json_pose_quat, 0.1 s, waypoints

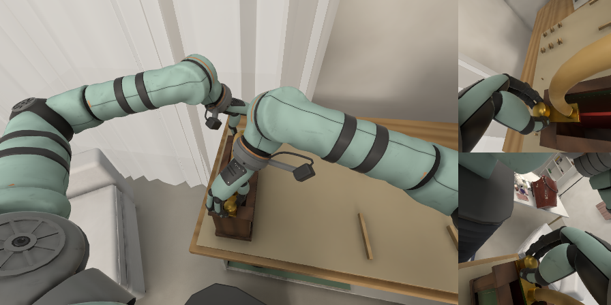R 297 142 170, 0 0 -100, -81 59 0, 19, tips 12 24 105, 21 55 106, 6 56 106. L 495 204 170, 0 -1 -100, -81 59 0, 20, tips 13 -23 104, 20 -56 106, 6 -55 105. Base. Head 27 42. Camera 143 40 547, 56 34 -76, 45 -89 -7
{"right": {"position": [0.297, 0.142, 0.170], "rotation": [0.001, 0.454, -0.891, 0.001], "gripper": 0.019, "thumb": [0.012, 0.024, 0.105], "index": [0.021, 0.055, 0.106], "middle": [0.006, 0.056, 0.106]}, "left": {"position": [0.495, 0.204, 0.170], "rotation": [0.003, 0.453, -0.892, 0.003], "gripper": 0.020, "thumb": [0.013, -0.023, 0.104], "index": [0.020, -0.056, 0.106], "middle": [0.006, -0.055, 0.105]}, "base": [0.000, 0.000, 0.000], "head": [0.473, 0.732]}

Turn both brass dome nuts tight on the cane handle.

{"right": {"position": [0.298, 0.142, 0.170], "rotation": [-0.002, 0.093, -0.996, 0.002], "gripper": 0.003, "thumb": [0.014, 0.038, 0.101], "index": [0.018, 0.046, 0.104], "middle": [0.005, 0.046, 0.103]}, "left": {"position": [0.494, 0.204, 0.170], "rotation": [0.003, 0.092, -0.996, 0.001], "gripper": 0.004, "thumb": [0.014, -0.035, 0.101], "index": [0.019, -0.048, 0.104], "middle": [0.005, -0.050, 0.103]}, "base": [0.000, 0.001, 0.001], "head": [0.470, 0.733]}
